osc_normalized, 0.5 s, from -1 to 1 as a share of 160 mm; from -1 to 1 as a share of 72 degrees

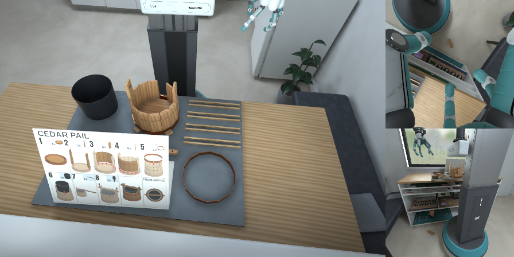R 197 422 1141, -28 -13 -95, 44 86 -25, 88, tips 0 -55 147, 112 -36 130, 30 42 147, -30 41 147, -111 -36 130. Base. Camera 1164 150 1704, -56 -1 -83, -3 100 2

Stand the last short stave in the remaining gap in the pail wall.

[0.000, 0.000, 0.000, 0.000, 0.000, 0.000, -0.43, 0.000, -0.116, -0.017, -0.067, 0.020, 0.049, 0.025, 0.028, -0.005, -0.019, 0.024, -0.008, 0.059, 0.017, 0.043, 0.000, 0.000, 0.000]
